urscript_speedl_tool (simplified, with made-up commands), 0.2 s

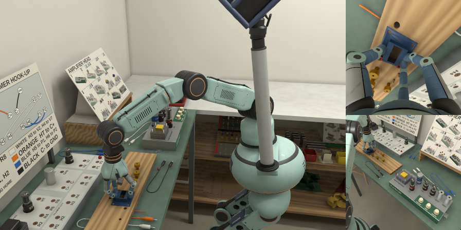R -215 771 972, 0 100 0, -99 0 14, 26, tips 0 -49 146, 6 4 145, -5 4 146. Base. Camera 1668, -1 42 91, 100 1 0

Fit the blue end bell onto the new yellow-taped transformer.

speedl(in_tool([0.000, 0.000, 0.000, 0.00, 0.00, 0.00]), a=5)
rq_move(236)
set_thumb([0.000, 0.006, -0.001])
set_index([0.000, 0.000, 0.000])
set_middle([0.000, 0.000, 0.000])
set_base([0.000, 0.000, 0.00])
